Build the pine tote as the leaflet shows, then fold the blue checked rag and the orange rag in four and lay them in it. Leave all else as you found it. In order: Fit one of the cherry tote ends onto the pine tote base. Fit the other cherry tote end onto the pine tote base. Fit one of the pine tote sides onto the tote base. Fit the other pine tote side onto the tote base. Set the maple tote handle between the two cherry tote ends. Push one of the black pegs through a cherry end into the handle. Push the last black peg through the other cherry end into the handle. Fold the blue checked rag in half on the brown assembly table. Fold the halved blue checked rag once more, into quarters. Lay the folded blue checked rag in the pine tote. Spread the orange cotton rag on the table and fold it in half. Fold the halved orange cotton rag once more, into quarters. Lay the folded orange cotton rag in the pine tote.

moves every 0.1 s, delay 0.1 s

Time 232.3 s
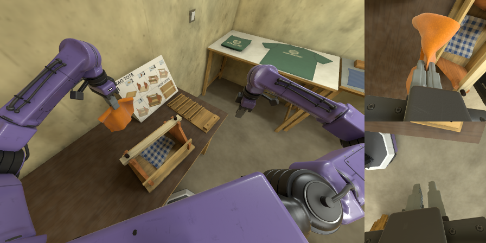C555 R568626344500600501536499593014e623579281 L425606338499600500587500451005e387576268 E483555

L498500500 B501500481
R499500500 B501500489
R498500501 L498500499
hold
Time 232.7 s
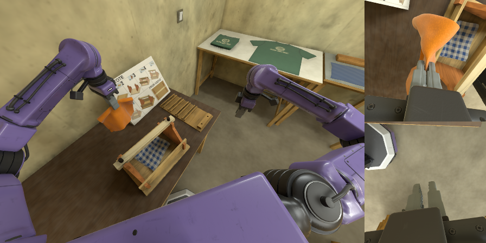C555 R568626344500600501536499593014e623579281 L425606338499600500587500451005e387576268 E483555

hold
hold
L500499500
hold
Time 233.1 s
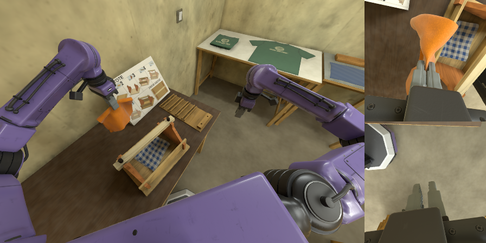C555 R568626344500600501536499593014e624578282 L425606337500600500587500451005e387577267 E483555

hold
hold
hold
hold
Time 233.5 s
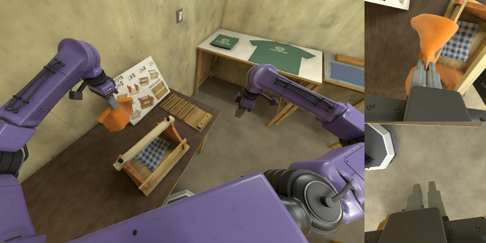C555 R568626344500600501536499593014e623578281 L425606338500600500587500451005e387576267 E483555

hold
hold
hold
hold
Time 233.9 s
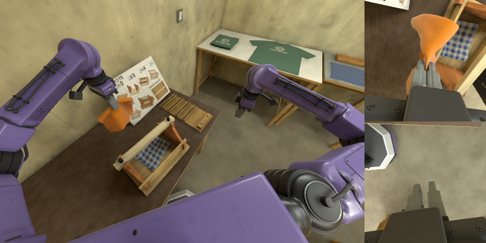C555 R568626344500600501536499593014e623578281 L425606338500600500587500451005e387576267 E483555

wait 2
E510502
E535507
E567513
E593519
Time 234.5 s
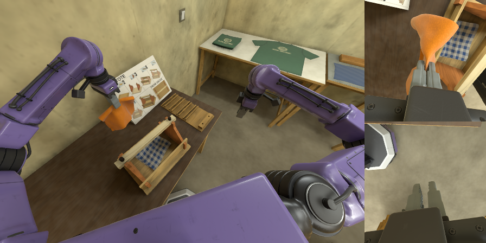C556 R575626340500600501542499591014e626578273 L432605342500600500584500445005e389576275 E486555

E601520
E585517
E555511
hold
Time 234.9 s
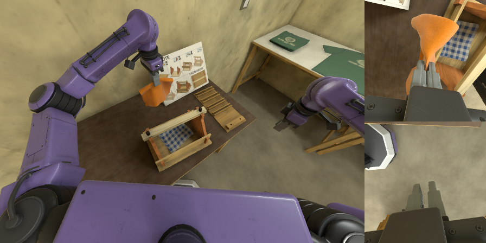C560 R610624304501600500573499569014e633577224 L478604360500600500557500418005e413575313 E508560

hold
hold
hold
hold
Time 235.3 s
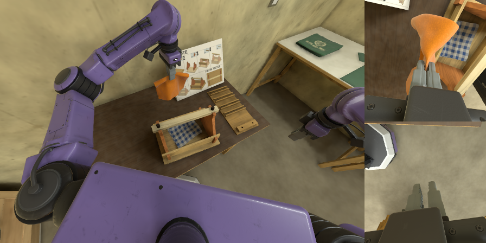C561 R614624297501600500577499564014e632577216 L486604361500600500552500415005e419574318 E511561

hold
L503505494500502500500
L506511488500505500500
L512521477499509499500
L516528468498511499500
L519533460495512498500e499523499
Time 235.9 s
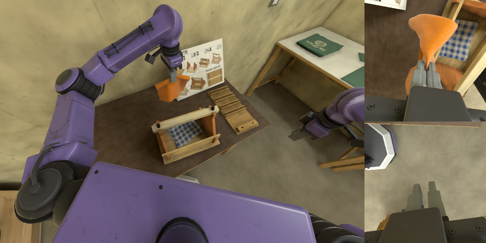C561 R614624297501600500577499564014e632577216 L488607357500600500547500412005e418578318 E511561

L520533455493511497500e501525499
L520531454491508496500e500525498
L519528455490505496500e501522498
L515522462490503496500
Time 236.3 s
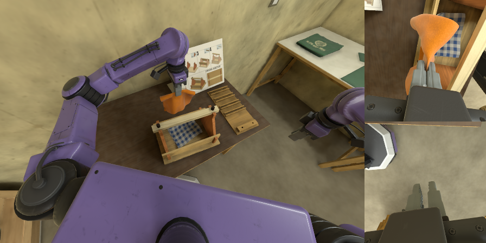C561 R614624297501600500577499564014e632577216 L494616345502600494538494408005e417583318 E511561

L511516470491502497500
L507509482494501497500
hold
hold
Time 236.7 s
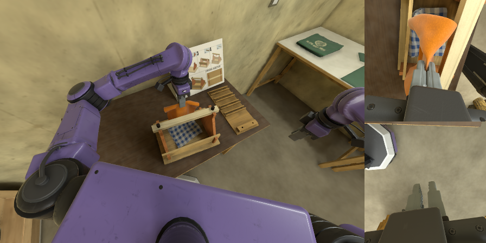C561 R614624298501600500577499564014e632577216 L498623335506599485535484408005e418588317 E511561

L500500499
hold
hold
hold
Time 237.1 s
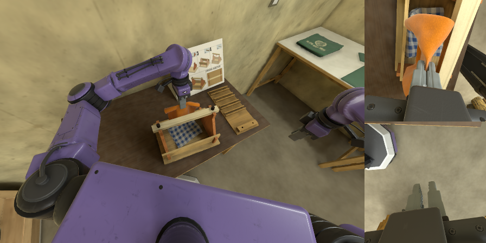C561 R614624297501600500577499564014e632577216 L498623334506598484535483408005e417588317 E511561

hold
hold
hold
hold
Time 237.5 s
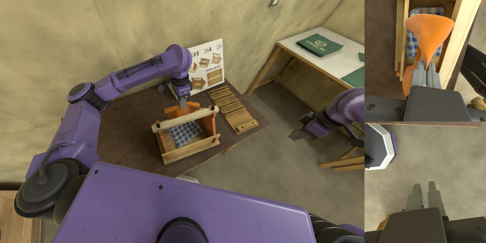C561 R614624297501600500577499564014e632577216 L498623334506599484535483408005e417588317 E511561

L500507500499500500500
L500516501
L499528502498500500500e500519496
L499535504497500499500e500525494
L498538506e500527493
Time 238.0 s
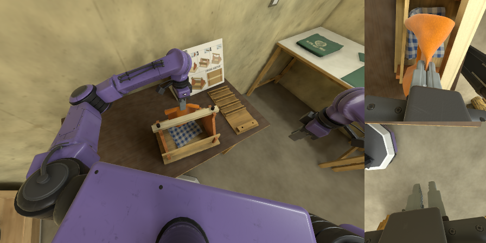C561 R614624298501600500577499564014e632577216 L498630335506598482535481408005e417593316 E511561

L497538509497500498500e500525493
L496535511e500523493
L495534511497500499500e501521493
L496532508496500498500
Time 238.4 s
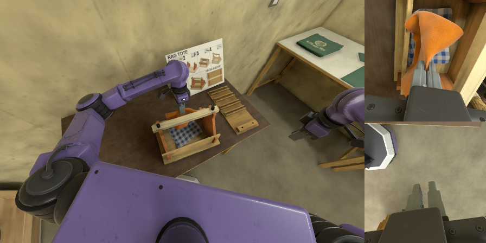C561 R614624297501600500577499564014e632577216 L497641338508597479535478409005e418600314 E511561

L498531503493500497500
L502527494489500495500
L505524485484500494500
L508520479481500493500e505517494
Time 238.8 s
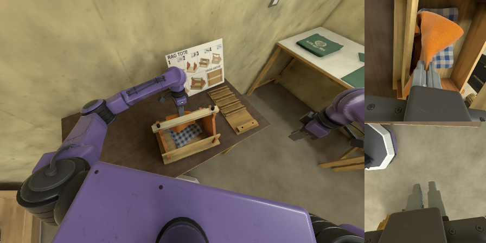C561 R614624297501600500577499564014e632577216 L497650337512594469533467412005e418605312 E511561

L509517476478500492500e506517494
L510514475477500491500e507517493
L509513475477500491500e507516494
L509512475479500492500e507515493
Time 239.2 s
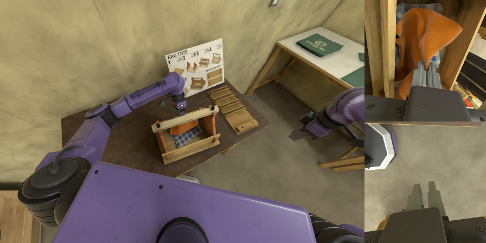C561 R614624297501600500577499564014e632577216 L500655331519585450530447421005e420609311 E511561

L509512475482500493500
L510513474485500495500
L510515472489500496500
L510516472492500497500
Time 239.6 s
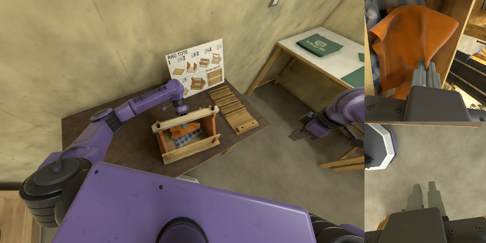C561 R614624297501600500577499564014e632577216 L503660322525571434525430433005e422615308 E511561

L510517473494499498500
L509516476496500498500e501516489
L508516478497500499500
L507514481498500499500
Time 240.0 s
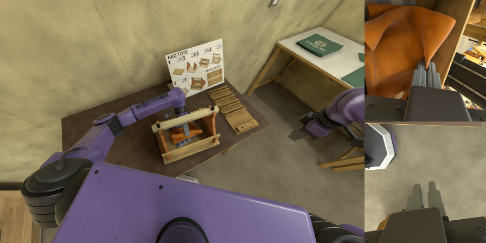C561 R614624297501600500577499564014e632577216 L506665314526567430524426437005e423620305 E511561

L506512483
L504508488
hold
hold
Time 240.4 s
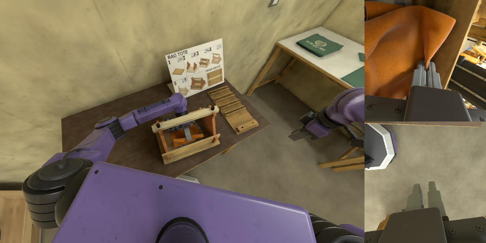C561 R614624297501600500577499564014e632577216 L508668309527566430523425438005e423622303 E511561

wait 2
L498496505499500500500
L496490511
L493484518
L492479522e500488509
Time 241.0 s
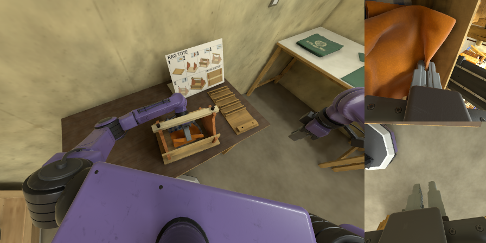C561 R614624298501600500577499564014e632577216 L507666311527566429523425439005e423620304 E511561

L490478525502500500500
L490477526505500501500
L490477527508500503500
L490477527511500505500
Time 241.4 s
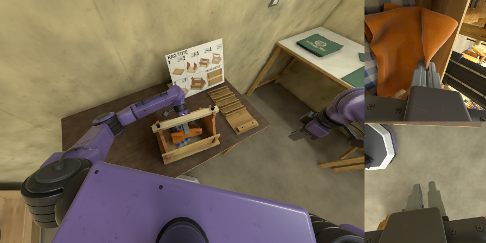C561 R614624297501600500577499564014e632577216 L504660318526568431524426437005e422615307 E511561

L490478526514500506500
L490479525517500506500e494483508
L491481524520500507500e494484507
L491482524522500508500e494485506
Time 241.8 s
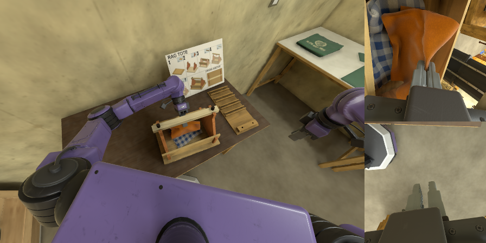C561 R614624297501600500577499564014e632577216 L501653327522579442528438426005e420610310 E511561

L491483524523500509500e495483507
L491484524523500509500e495484506
L491486524521500508500
L491488523519500507500
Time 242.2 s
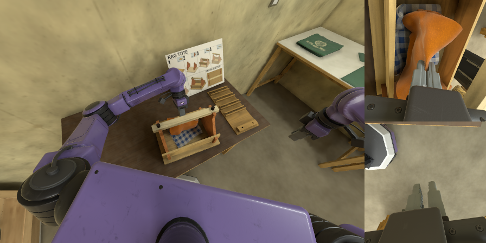C561 R614624297501600500577499564014e632577216 L498647334514592463533461414005e418604312 E511561

L493492519515500506500
L494495514512500504500
L497497508
L498499504
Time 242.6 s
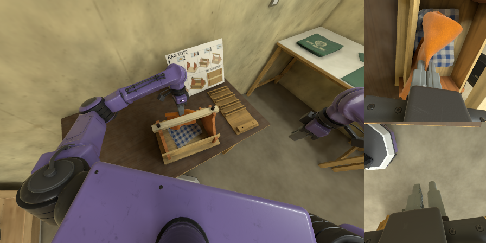C561 R614624297501600500577499564014e632577216 L496645340508597478535476409005e418602313 E511561

L500507501500500500500
L501514498497500499500e502510496
L503521492493500498500e503514495
L505523487490500496500e503517493
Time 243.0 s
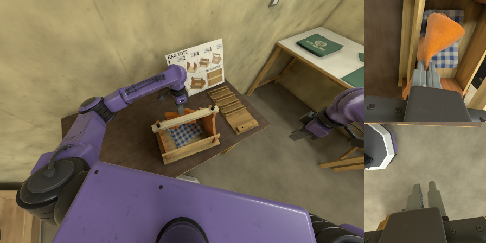C561 R614624298501600500577499564014e632576216 L496647340508597479535477409005e418604313 E511561

L507523481486500495500e503517493
L508522477484500494500
L509520474482500493500
L510518473481500492500
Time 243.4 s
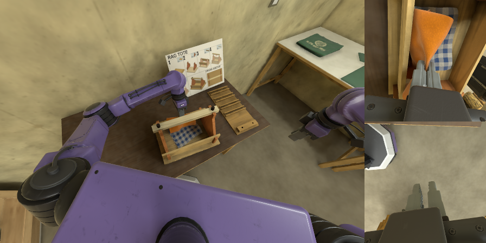C561 R614624297501600500577499564014e632577216 L498654335513593465533463413005e419609311 E511561

L510516473481500493500
L510516474482500493500e506517492
L510516474486500495500e505517491
L509517475489500496500
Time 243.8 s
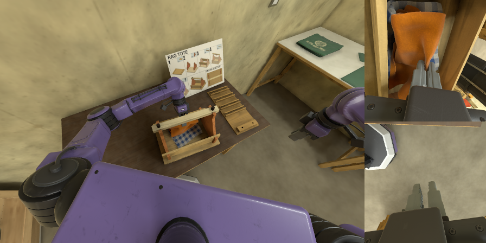C561 R614624297501600500577499564014e632577216 L501660326520583447529444423005e421614308 E511561

L509517476493500497500
L508517478495500498500
L507516481
L506514484
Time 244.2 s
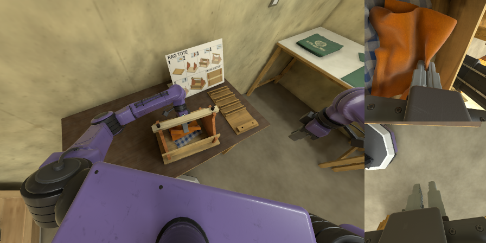C561 R614624297501600500577499564014e632577216 L504665319522577441527437428005e422618306 E511561

L504510489
hold
hold
hold
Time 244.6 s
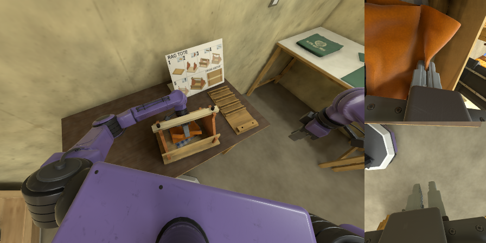C561 R614624297501600500577499564014e632577216 L505668316523577440527436428005e422619305 E511561

hold
L499498500500500500515
L499496500
hold
L500497500499500500500
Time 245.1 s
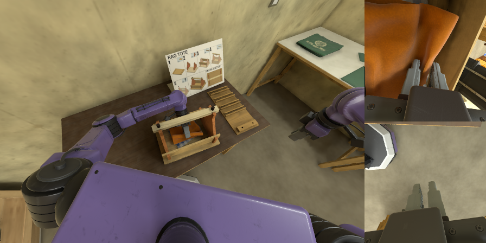C561 R614624297501600500577499564014e632577216 L505668315523577440527436428020e421619305 E511561

L501498498497500499500
L502498495494500498500e503505498
L504497491490500496500
L505496487486500495500
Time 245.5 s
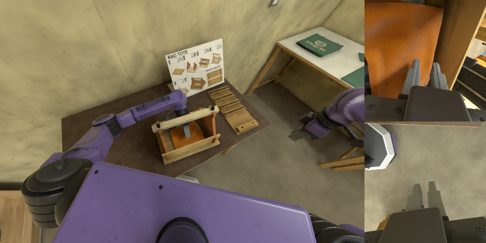C561 R614624297501600500577499564014e632577216 L506667315524575438526433430020e422620305 E511561

L506495484484500494500
L506493483484500494500
L505490485484500494500
L503486490485500494500
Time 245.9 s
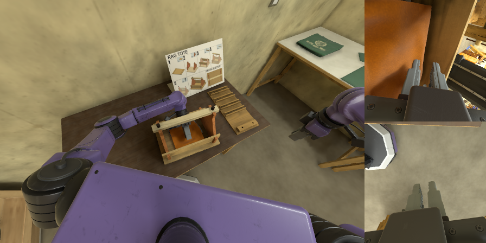C561 R614624297501600500577499564014e632577216 L508665310528562427522421442020e423621304 E511561

L499484501488500496500
L495483512e503494505
L491484524501500500500e501489508
L489485531508500503494e499486509
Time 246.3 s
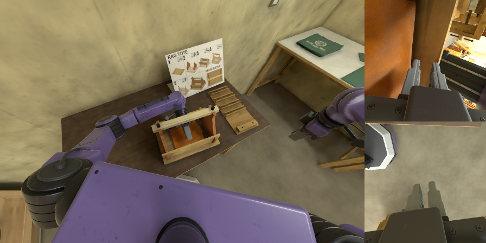C561 R614624298501600500577499564014e632577216 L507660310530551420518414452020e424620305 E511561

L487485535515500505500
L487485534520500507500
L488483533523500508500
L488482531524500509500
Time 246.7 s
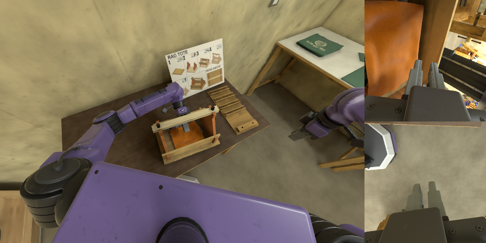C561 R614624297501600500577499564014e632577216 L504656319528562427522421442014e423615308 E511561

L490478527524500509500e491479509
L491475523524500509500e492480508
L493471519524500509500
L494468516524500509500
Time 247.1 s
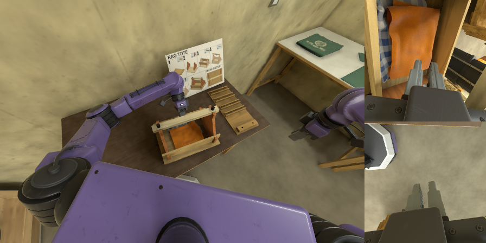C561 R614624297501600500577499564014e632577216 L500649329520583448529444422014e419607311 E511561

L495463513524500509500
L495459512524500509500e496470510
L497454508521500508500e498468510
L498452505517500507500e501467510
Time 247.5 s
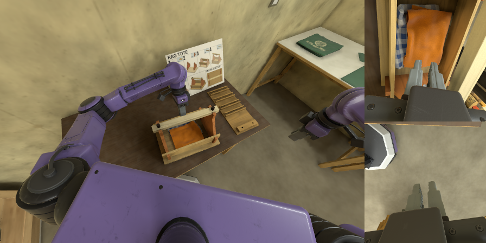C561 R614624297501600500577499564014e632577216 L498638333511595471534469411014e417598315 E511561

L499457502
L500466500506500503500
L500479499
hold
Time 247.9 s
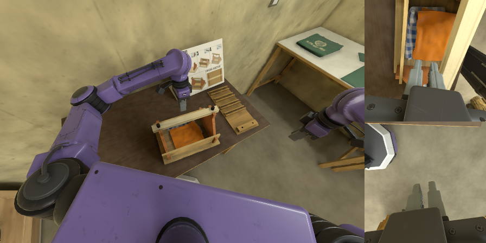C561 R614624298501600500577499564014e632577216 L498626334506598483535482408014e418591317 E511561

hold
hold
hold
R500499500500500500540 L499494499
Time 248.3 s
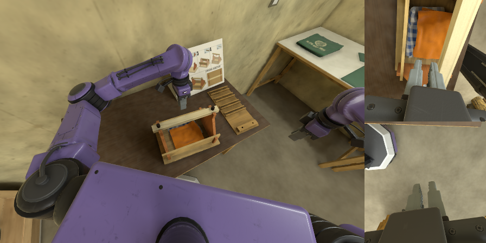C561 R614624297501600500577499564014e632577216 L498623334506599484535483408014e418588317 E511561

R500498500500500500540 L497487496501500500540
R500498500500500500540 L492478489502500501540
R500498500500500500540 L486473480504500501540e485481497
R499499499500500500539 L479467471506500502540e478478494
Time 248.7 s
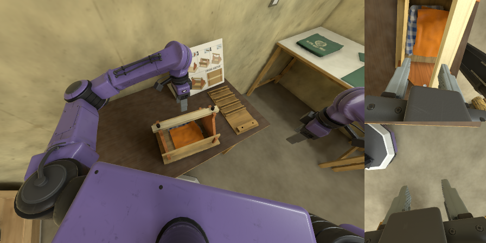C561 R614624297501600500577499564084e632576216 L496618332505599486535485408059e415584317 E511561

L474463464507500502535
L471460461507500503500
R500500500 L470460459507500503500
L472463462507500503500e476466486
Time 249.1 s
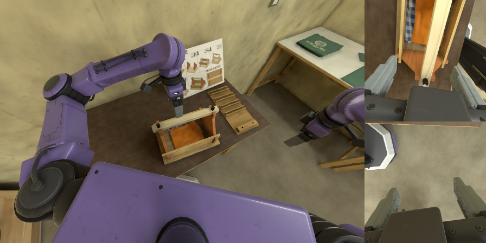C561 R614624297501600500577499564094e633577216 L488606320503600494535493407094e407575314 E511561

L476469467506500503500e480472487
R500500500 L482482476504500503500
L488494484
L493501491
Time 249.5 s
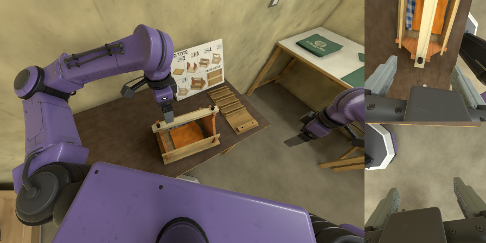C561 R614624298501600500577499564094e633577216 L482599312500600500535500407094e402568310 E511561

hold
hold
hold
hold
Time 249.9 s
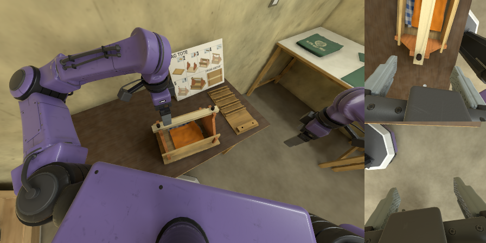C561 R614624297501600500577499564094e632577216 L481599310500600500536500407094e401568309 E511561

hold
hold
hold
hold
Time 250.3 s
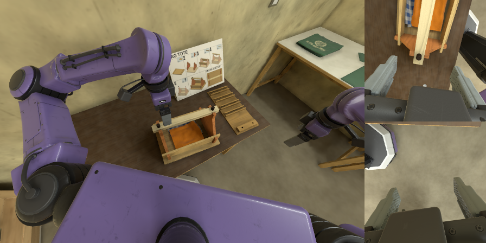C561 R614624297501600500577499564094e632577216 L481599310500600500536500407094e401568309 E511561

hold
hold
hold
hold
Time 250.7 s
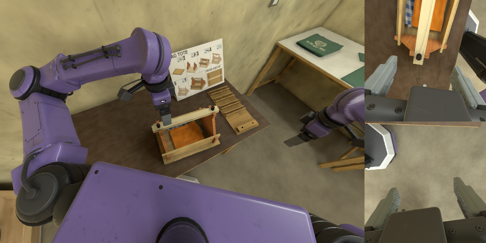C561 R614624297501600500577499564094e632577216 L481599310500600500536500407094e401568309 E511561

done
